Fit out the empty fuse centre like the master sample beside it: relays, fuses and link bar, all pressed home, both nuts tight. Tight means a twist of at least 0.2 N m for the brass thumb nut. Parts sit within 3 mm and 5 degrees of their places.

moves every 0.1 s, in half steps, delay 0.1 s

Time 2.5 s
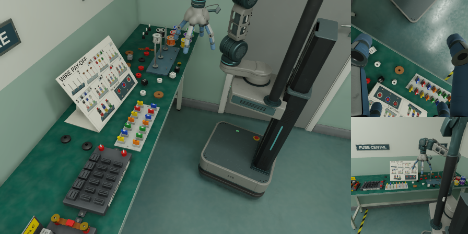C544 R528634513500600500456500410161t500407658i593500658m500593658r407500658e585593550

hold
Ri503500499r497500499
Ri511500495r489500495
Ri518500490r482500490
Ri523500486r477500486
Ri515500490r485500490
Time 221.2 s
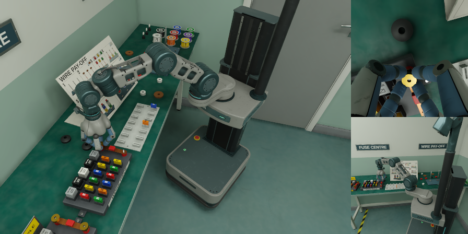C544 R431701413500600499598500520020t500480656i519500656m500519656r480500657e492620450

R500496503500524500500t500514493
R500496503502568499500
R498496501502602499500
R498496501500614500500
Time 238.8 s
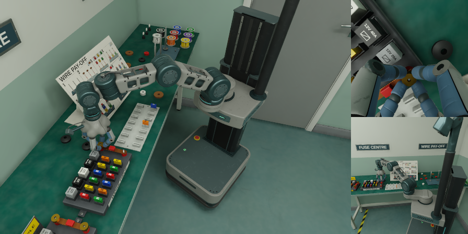C544 R431702413500600500513500599019t500480655i519500656m500518656r481500656e496629444

R502500499500512500500i472498483r527498483
R502500499500506500500i472498483m501474484r527498483
Ri472498483m501474484r528498483
Ri472498483m501474484r528498483
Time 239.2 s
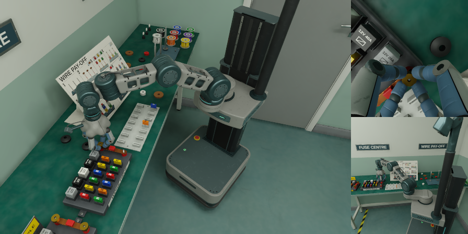C544 R431702413500600500522500598019t500481655i519500656m500518656r481500656e497629443

Rt500512494i478499488m501480489r521499488
R502498499t500504498i492500497m500493497r507500497
Rt500499500i501500500m500501500r499500500
Rt500497500i503500500m500503500r497500500
Rt500496500i503500500m500503500r496500500
Ri502500499m500502499
Rt500499500r498500500
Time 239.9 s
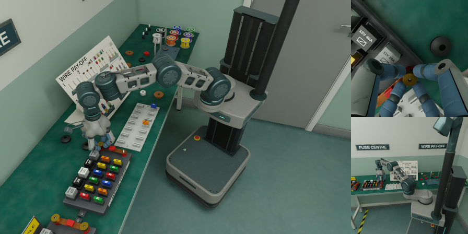C544 R432701413500600500523500597026t500478656i522500657m500522657r478500656e497629443

Rt500501500
hold
R500498500t500499500i502500500m500503500r499500500
Rt500497501i503500501m500503501r497500501
Ri503500501m500503501
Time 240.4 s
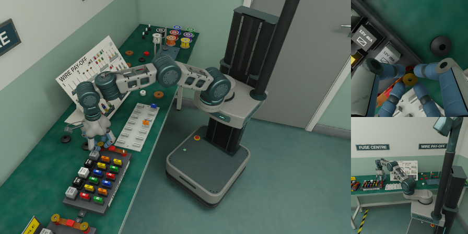C544 R432701413500600500523500597029t500476656i524500656m500524656r476500656e497629443

R500494503500498500500t500496502i503500501m500503501r496500501
R500468516500488500500
R502440537500476500500t500497501
R505434573500452500500
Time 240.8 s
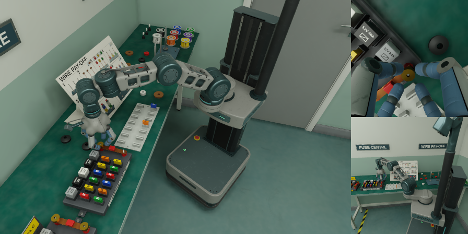C544 R432697415500600500517500598036t500472657i527500657m500527657r472500657e497628444

R509446603502430499500i501500500m500501500
R507456617503418500500
R508460622503416500500e527456550
R510462623503420500500
